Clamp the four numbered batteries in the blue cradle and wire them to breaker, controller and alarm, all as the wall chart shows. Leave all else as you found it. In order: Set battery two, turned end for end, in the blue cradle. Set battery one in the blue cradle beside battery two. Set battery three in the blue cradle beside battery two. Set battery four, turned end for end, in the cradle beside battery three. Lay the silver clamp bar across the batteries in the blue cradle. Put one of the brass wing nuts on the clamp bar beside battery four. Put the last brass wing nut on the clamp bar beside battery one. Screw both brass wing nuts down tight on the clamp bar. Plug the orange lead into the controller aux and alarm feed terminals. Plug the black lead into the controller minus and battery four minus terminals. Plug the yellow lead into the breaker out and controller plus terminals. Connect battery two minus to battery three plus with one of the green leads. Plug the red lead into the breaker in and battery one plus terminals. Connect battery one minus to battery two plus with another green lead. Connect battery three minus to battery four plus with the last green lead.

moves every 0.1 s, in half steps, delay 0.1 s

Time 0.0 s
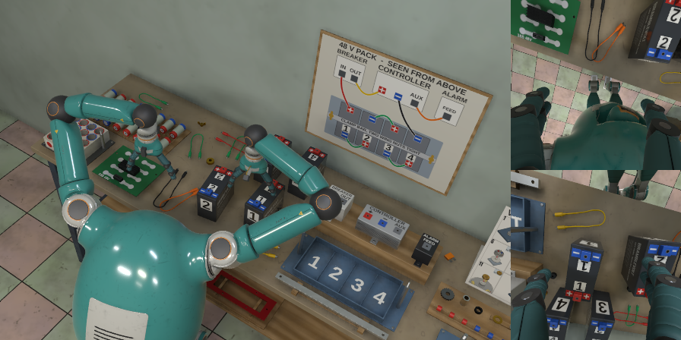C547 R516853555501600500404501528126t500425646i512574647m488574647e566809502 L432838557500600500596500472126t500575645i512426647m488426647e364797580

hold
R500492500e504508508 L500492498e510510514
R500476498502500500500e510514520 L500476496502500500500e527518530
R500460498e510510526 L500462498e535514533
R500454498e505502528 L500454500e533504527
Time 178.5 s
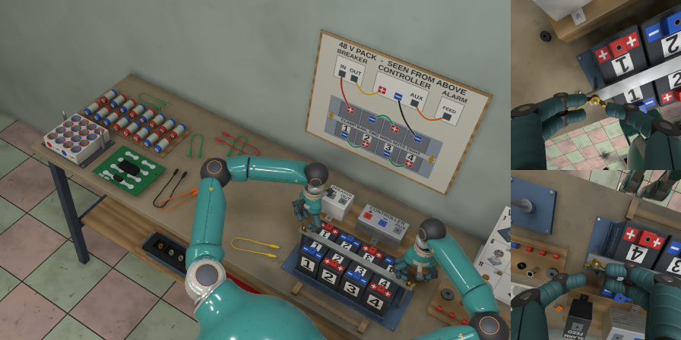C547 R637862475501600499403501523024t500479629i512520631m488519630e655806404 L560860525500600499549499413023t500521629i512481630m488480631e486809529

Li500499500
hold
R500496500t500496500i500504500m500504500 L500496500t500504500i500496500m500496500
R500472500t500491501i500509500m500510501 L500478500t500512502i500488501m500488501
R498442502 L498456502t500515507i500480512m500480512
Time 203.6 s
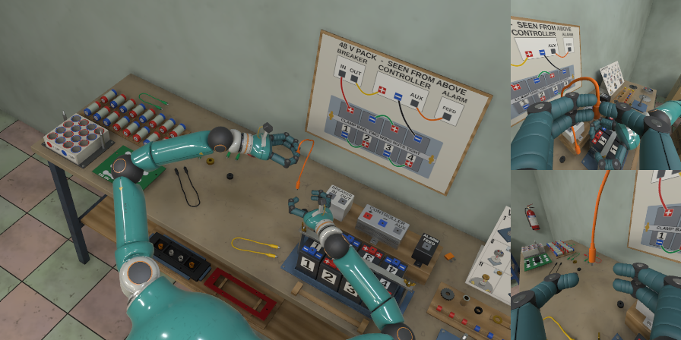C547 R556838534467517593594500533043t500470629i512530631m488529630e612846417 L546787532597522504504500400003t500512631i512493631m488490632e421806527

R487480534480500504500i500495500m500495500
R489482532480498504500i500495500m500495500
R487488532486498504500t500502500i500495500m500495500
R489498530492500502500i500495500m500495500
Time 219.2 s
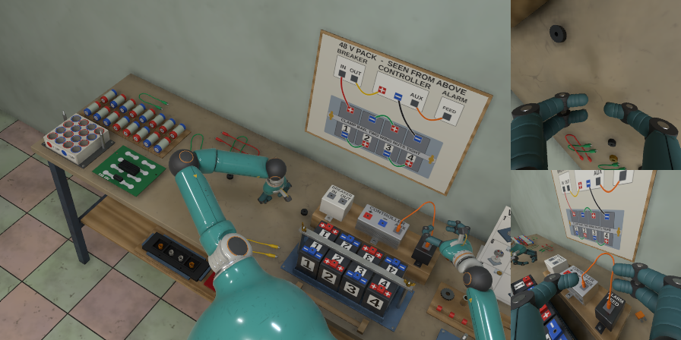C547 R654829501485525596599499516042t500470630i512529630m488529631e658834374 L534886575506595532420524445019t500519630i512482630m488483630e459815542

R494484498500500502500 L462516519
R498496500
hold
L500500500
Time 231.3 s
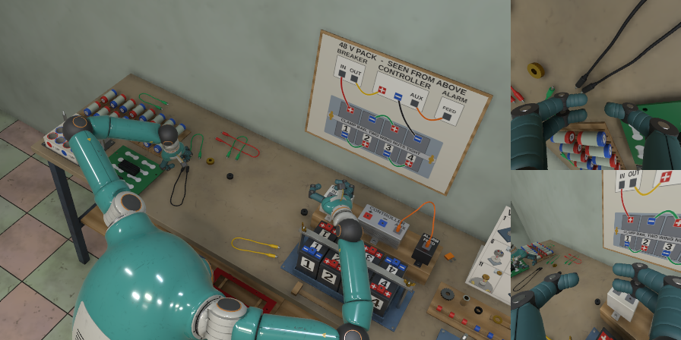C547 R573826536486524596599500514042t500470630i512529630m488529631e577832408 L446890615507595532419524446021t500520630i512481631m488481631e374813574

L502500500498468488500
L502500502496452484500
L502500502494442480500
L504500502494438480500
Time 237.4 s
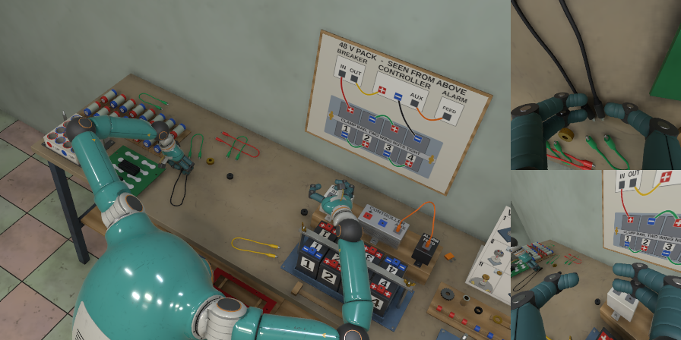C547 R573826536486524596599500514042t500470630i512529630m488529631e577832408 L451902618532594507419524553021t500520630i512482631m488482631e376816577

Li500505500m500505500
Lt500496500i500505500m500505500
Li500505500m500505500
Lt500497500i500505500m500505500
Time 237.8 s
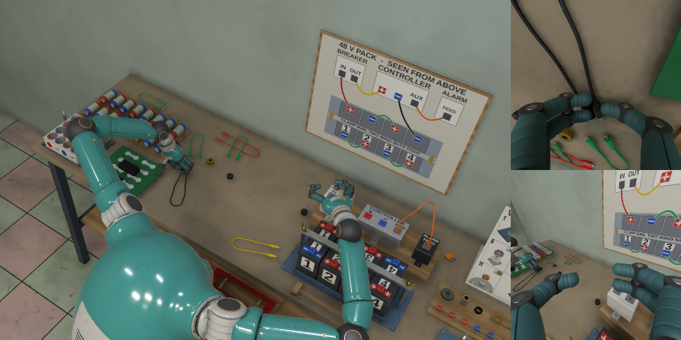C547 R573826536486524596599500514042t500470630i512529630m488529631e577832408 L451902618532594507419524553009t500514630i512488631m488488630e376816577

Lt500501499i500502500m500505500
Li500499500m500502500
Lt500491494i500507496m500507496
Lt500482488i500514491m500513491
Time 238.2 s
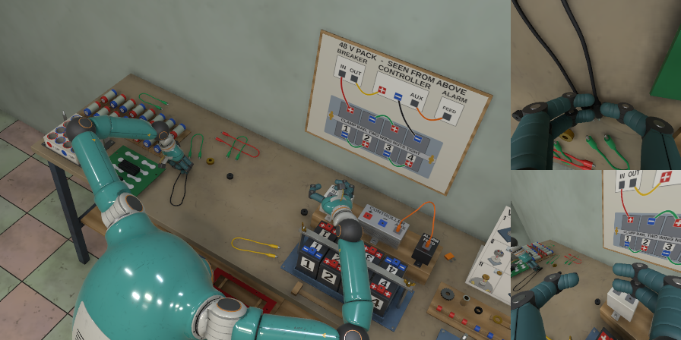C547 R573826536486524596599500514042t500470630i512529630m488529631e577832408 L451902618532594507419524553007t500514629i512490631m488492631e376816577

Lt500476482i500519487m500519486
hold
L500502500t500476481i500519488m500520486
hold
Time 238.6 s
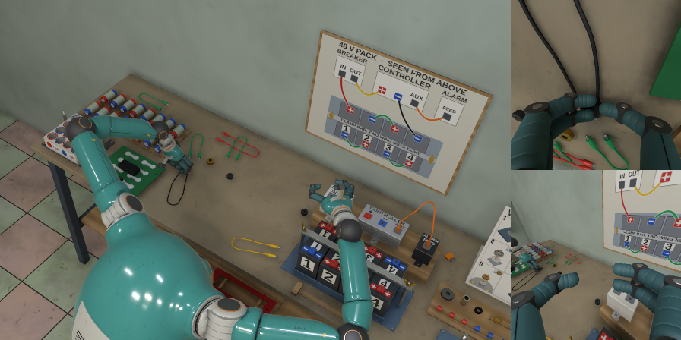C547 R573826536486524596599500514042t500470630i512529630m488529631e577832408 L451902618532594507419524553004t500513630i512493629m488491630e376816577

Lt500476479i500517489
Lt500485490i500512494m500512495
L500500500t500486491
Li500512494
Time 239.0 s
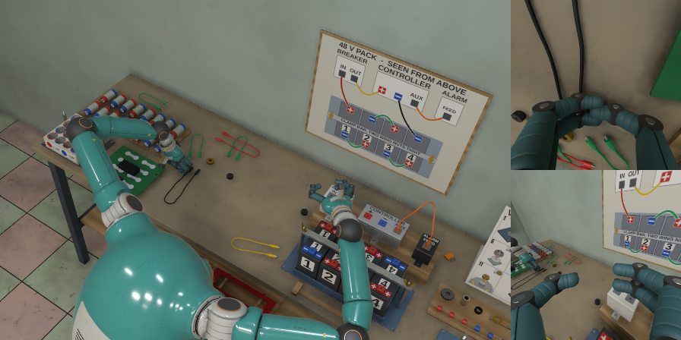C547 R573826536486524596599500514042t500470630i512529630m488529631e577832408 L451902618532594507419524553000t500501623i512501625m488502624e376816577

Lt500489493i500510495m500509496
Lt500493497i500505498m500505499
Lt500495498i500503499m500502500
Lt500499500i500500501m500499501
L500502500498500500500t500503501i500497502m500496502
Li500497501
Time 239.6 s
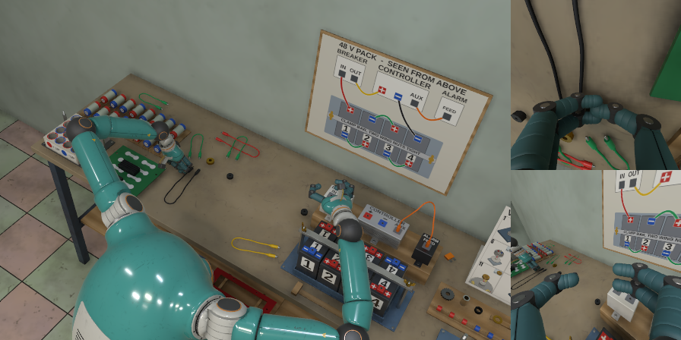C547 R573826536486524596599500514042t500470630i512529630m488529631e577832408 L451902618532594506419524553000t500502627i512500629m488500628e376816577

Lt500501500i500498500
hold
Lt500502501i500497501m500496502
Lt500504501m500495502
Li500497502
hold
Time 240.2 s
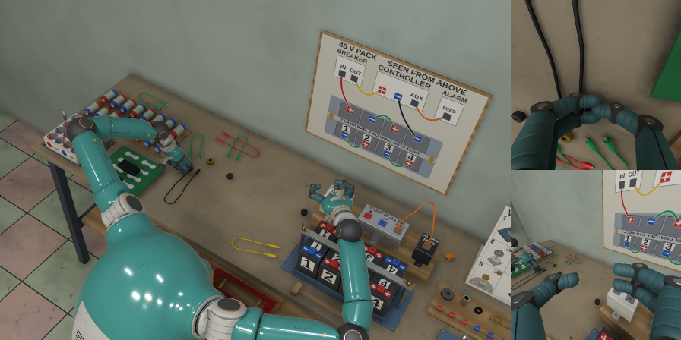C547 R573826536486524596599500514042t500470630i512529630m488529631e577832408 L451903618532594506419524553000t500504627i512497629m488498629e376816577

Li500498501
hold
Lt500503500i500496500m500497500
Lt500510501i500490501m500490501
Lt500513501i500486500m500486500
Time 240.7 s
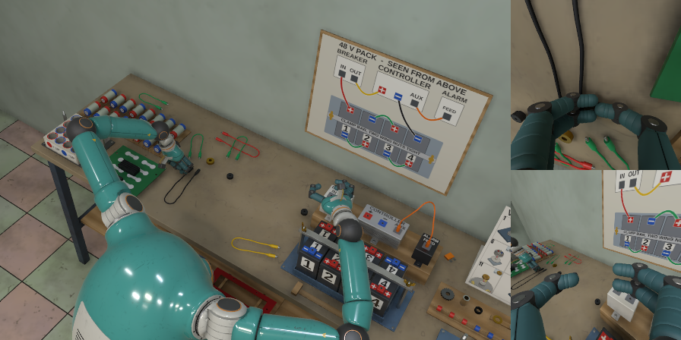C547 R573826536486524596599500514042t500470630i512529630m488529631e577832408 L451903618532594506419524553000t500508628i512494630m488493630e376816577

Lt500511501
Li500493500m500493500
Lt500504501
hold
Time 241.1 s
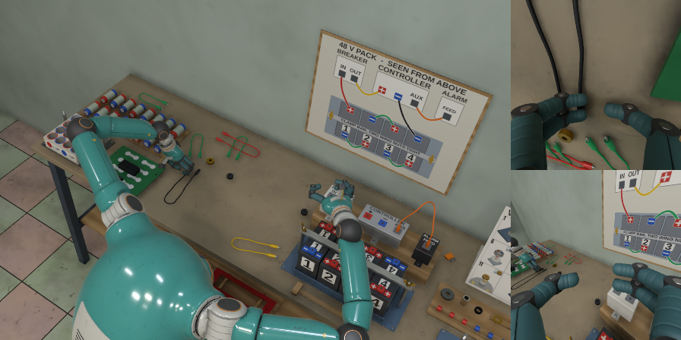C547 R573826536486524596599500514042t500470630i512529630m488529631e577832408 L451903618532594506419524553021t500519629i512481630m488481630e376816577

hold
Lm500501500
Lt500501502
hold
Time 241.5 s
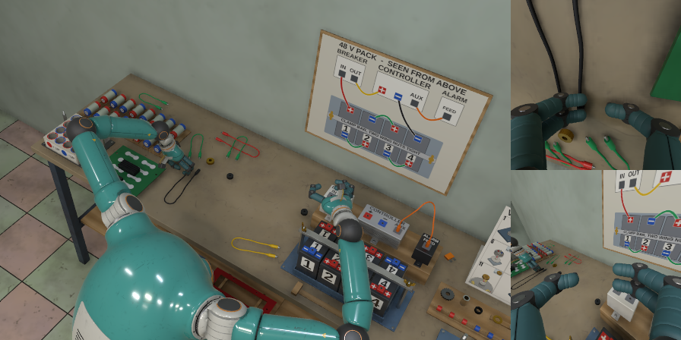C547 R573826536486524596599500514042t500470630i512529630m488529631e577832408 L451902618532595506419524553023t500520629i512481631m488481630e376816577

hold
L500502500
L500500500
L500494500
L500484500
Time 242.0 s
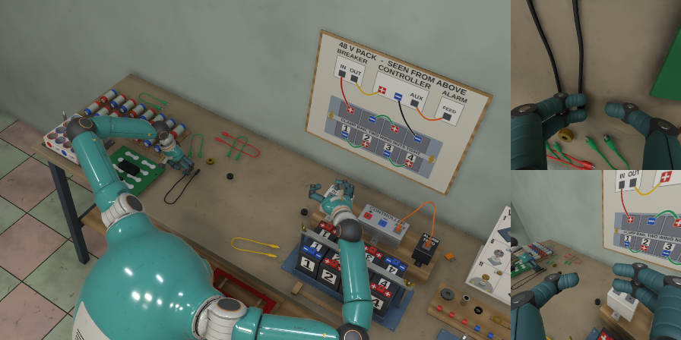C547 R573826536486524596599500514042t500470630i512529630m488529631e577832408 L451902618532595506419524553022t500520630i512481631m488481630e376816577

L500468500
L500458500t500499499
L502454500
L500458500
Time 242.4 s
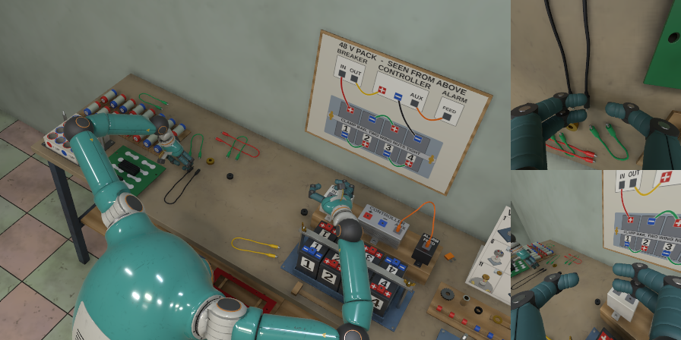C547 R573826536486524596599500514042t500470630i512529630m488529631e577832408 L451895618532594506419524553023t500521630i512481631m488481630e375814575

L500474500
hold
hold
hold
hold
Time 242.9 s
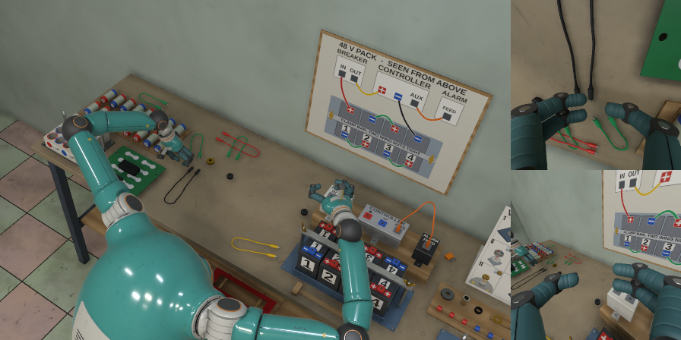C547 R573826536486524596599500514042t500470630i512529630m488529631e577832408 L451890618532594506419524553022t500520630i512481631m488481630e374812574

L514500498500516500500
L526500498500532500500
L532500497500538500500
L530500497500536500500
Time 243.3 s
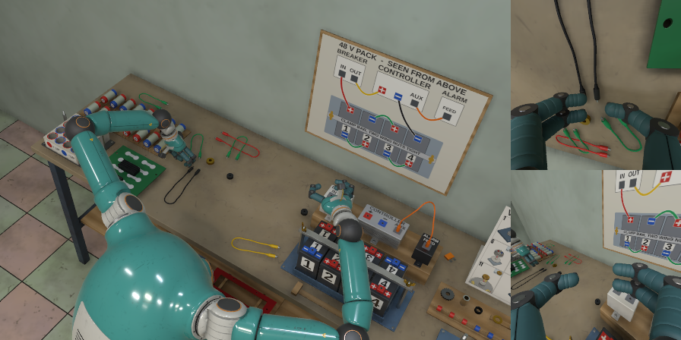C547 R573826536486524596599500514042t500470630i512529630m488529631e577832408 L455890618533594501428524565022t500520630i512481631m488481630e376814576

L518500498500524500500
L506500498
hold
hold
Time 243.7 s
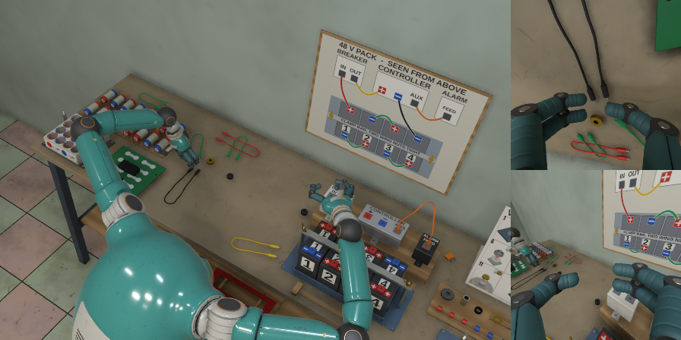C547 R573826536486524596599500514042t500470630i512529630m488529631e577832408 L458890617532594496438524575022t500520630i512481631m488481630e379817579

hold
L498514500
L498530500
L500538498
L500538498
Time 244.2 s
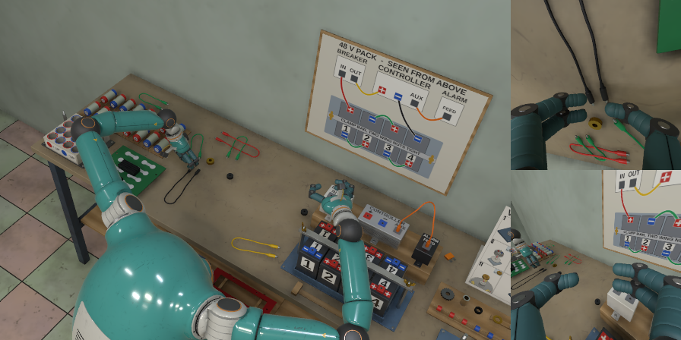C547 R573826536486524596599500514042t500470630i512529630m488529631e577832408 L458893617533594496438524575022t500520630i512481631m488481630e379818579

L500532500
L498524500
L500518500
L500514500
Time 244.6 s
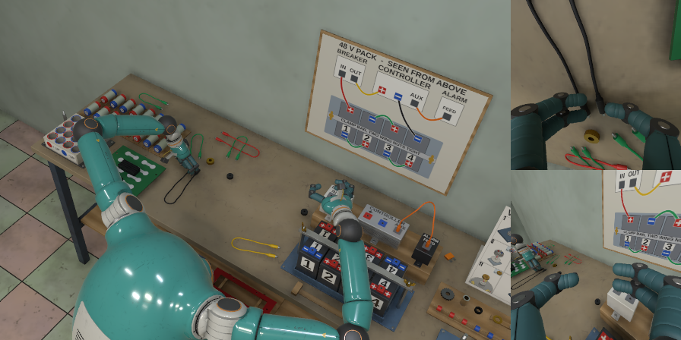C547 R573826536486524596599500514042t500470630i512529630m488529631e577832408 L458900617533594496438524575022t500520630i512481631m488481630e380820580

L500508500
hold
hold
hold
hold
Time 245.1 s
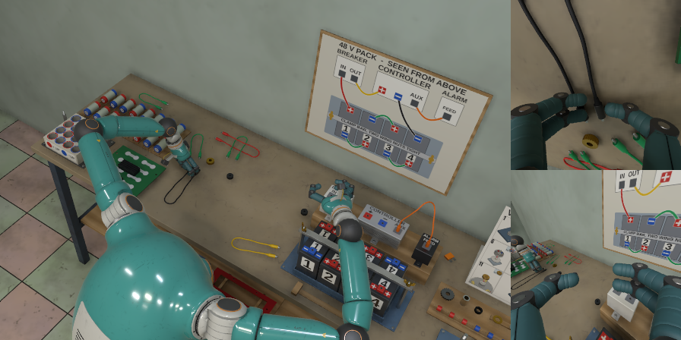C547 R573826536486524596599500514042t500470630i512529630m488529631e577832408 L458902617533594496438524575022t500520630i512481631m488481630e380821580

hold
L500502500
hold
L500504500
hold
L500500500
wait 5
L500500502t500496500i500504500m500504500
L500500504i500505500
Lt500496500i500505500m500505500
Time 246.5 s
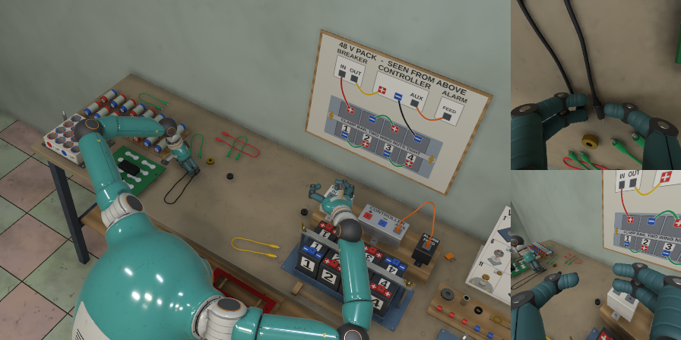C547 R573826536486524596599500514042t500470630i512529630m488529631e577832408 L458902617532595496438524575019t500518629i512482631m488483630e380821581

Lt500497500i500505500m500505500
Lt500497500i500505500m500505500
Lt500497500i500505500m500505500
Lt500497500i500505500m500505500
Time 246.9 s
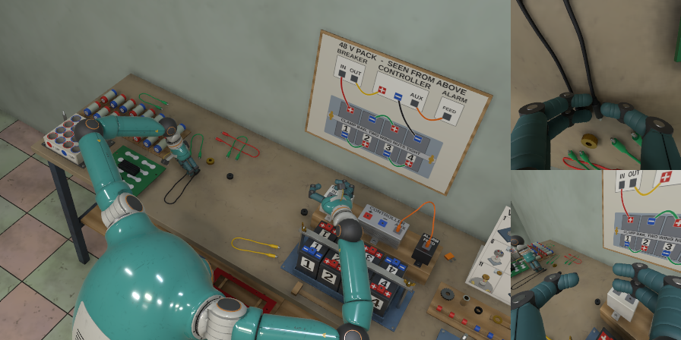C547 R573826536486524596599500514042t500470630i512529630m488529631e577832408 L458902617533594496438524575009t500514629i512488631m488488630e380821581

L500502500t500496500i500505500m500505500
Lt500500499i500501500m500501500
Lt500491494i500507496m500508496
Lt500482487i500514491m500515490
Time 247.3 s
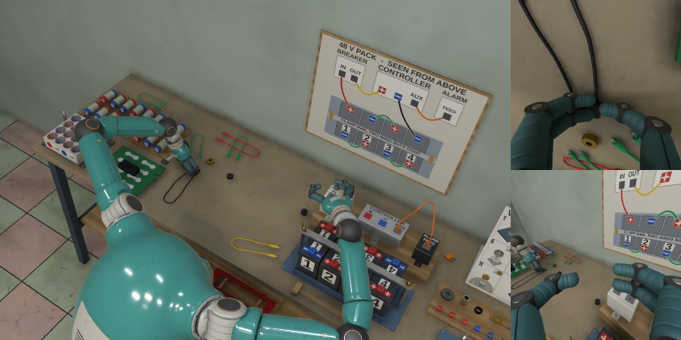C547 R573826536486524596599500514042t500470630i512529630m488529631e577832408 L458902617533594496438524575005t500513630i512491631m488490631e380821581

Lt500476482i500519487m500521486
hold
Lt500476481i500519487
Lt500476480
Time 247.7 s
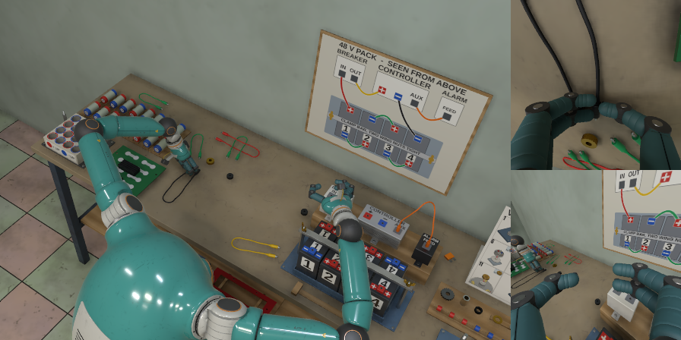C547 R573826536486524596599500514042t500470630i512529630m488529631e577832408 L458902617533594496438524575004t500512630i512492630m488490631e380821581

hold
hold
L500492500
R498500502 L500480500
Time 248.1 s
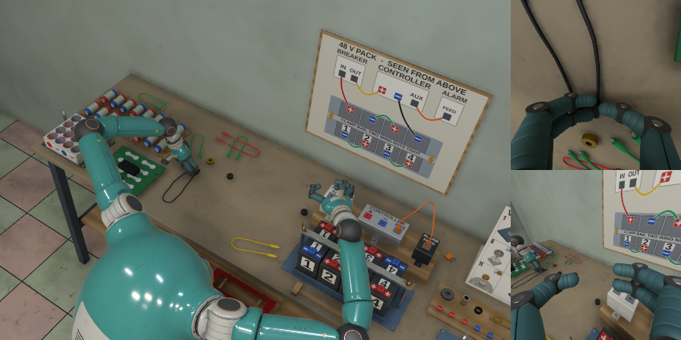C547 R573826536486524596599500514042t500470630i512529630m488529631e577832408 L458902617532595496438524575004t500512631i512493630m488490631e380821581

R496500502 L502468500
R496500502 L502460500
R498500502 L504446498
R498500502 L506434496500502500500
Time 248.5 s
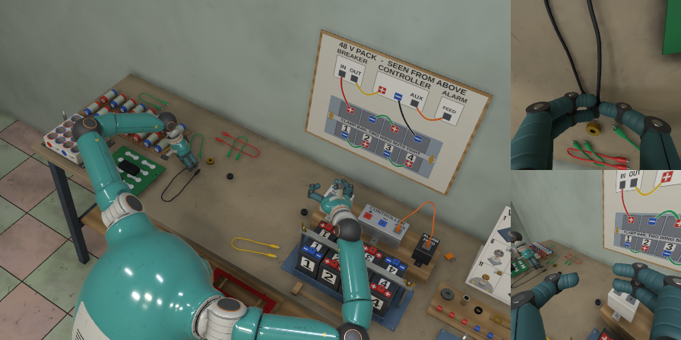C547 R572826536486524596599500514042t500470630i512529630m488529631e577832408 L458894617532594496438524575004t500512631i512493631m488491631e379819580

R498500502 L510430494506522492500
R498500502 L514428492514542482500
R498500502 L518414490520554478500
R496500502 L522400486522558476500
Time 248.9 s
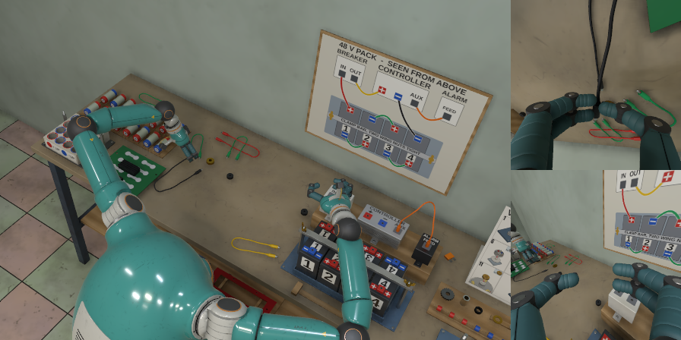C547 R572826537486524596599500514042t500470630i512529630m488529631e577832409 L460879616540592496457523587004t500512631i512493631m488491631e377815577

L524396484524560476500
R498500502 L524394486528558473500
R498500504 L526394486530556473500
L526394486532556475500
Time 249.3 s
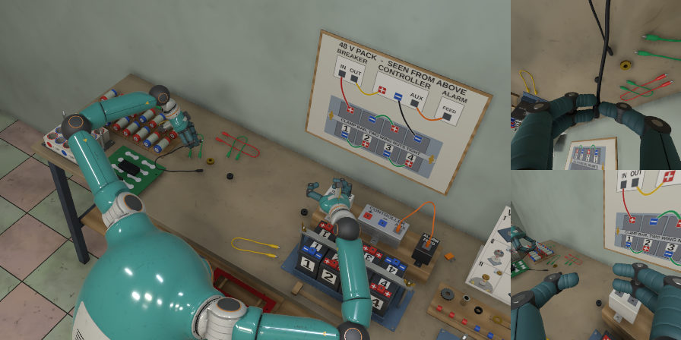C547 R571826537486524596599500514042t500470630i512529630m488529631e577832409 L466855612554584492503507600004t500512631i512493631m488491631e374810573

R498500502 L526396486534556475500
R498500502 L526396486536554475500
R496500502 L524396484538552475500
R496500502 L524396484540550473500
